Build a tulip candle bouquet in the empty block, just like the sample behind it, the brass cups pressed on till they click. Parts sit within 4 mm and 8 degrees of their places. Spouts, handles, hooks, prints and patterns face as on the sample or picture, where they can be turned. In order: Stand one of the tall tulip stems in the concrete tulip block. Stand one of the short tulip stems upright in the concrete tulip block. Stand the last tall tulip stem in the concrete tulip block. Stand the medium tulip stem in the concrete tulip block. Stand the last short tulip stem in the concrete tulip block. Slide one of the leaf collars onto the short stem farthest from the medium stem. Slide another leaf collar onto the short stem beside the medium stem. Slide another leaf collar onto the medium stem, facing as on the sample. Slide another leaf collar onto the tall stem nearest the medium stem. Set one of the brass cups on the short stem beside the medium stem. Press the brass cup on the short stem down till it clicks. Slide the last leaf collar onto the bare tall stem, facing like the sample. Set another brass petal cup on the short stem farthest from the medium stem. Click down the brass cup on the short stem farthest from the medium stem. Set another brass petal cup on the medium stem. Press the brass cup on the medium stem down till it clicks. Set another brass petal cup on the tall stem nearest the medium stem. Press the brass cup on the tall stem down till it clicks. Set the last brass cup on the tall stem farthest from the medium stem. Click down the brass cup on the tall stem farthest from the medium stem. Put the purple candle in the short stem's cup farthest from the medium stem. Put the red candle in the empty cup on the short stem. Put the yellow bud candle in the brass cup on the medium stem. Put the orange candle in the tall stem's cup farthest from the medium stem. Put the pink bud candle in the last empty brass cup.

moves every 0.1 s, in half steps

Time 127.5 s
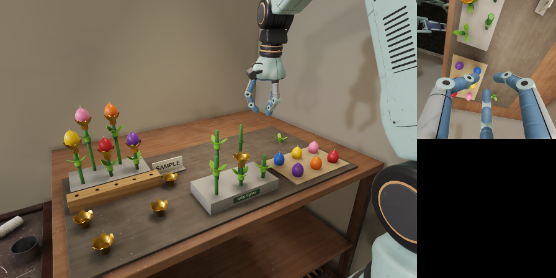C524 R543564437497600504471495596031t500477646i520512646m480512646e560473352

R552528595499524498500
R551532593499524498500
R551534593499522498500
R550538591500522500500
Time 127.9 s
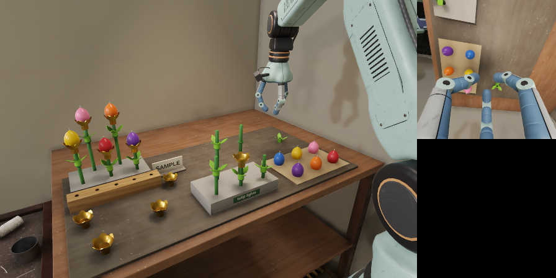C524 R555571458498600502488498599031t500477646i520511646m480512646e562483371

R547542588500520500500
R547548586499518498500
R546554584501516497500
R541564578501514497500
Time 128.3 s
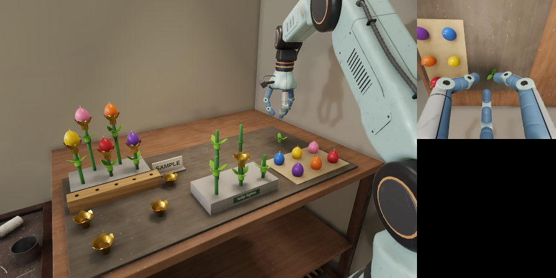C524 R565582476499600501501499600031t500477646i520511646m480512646e566497389

R536574569500512500500
R526580550500508500500
R516578530
R505560513
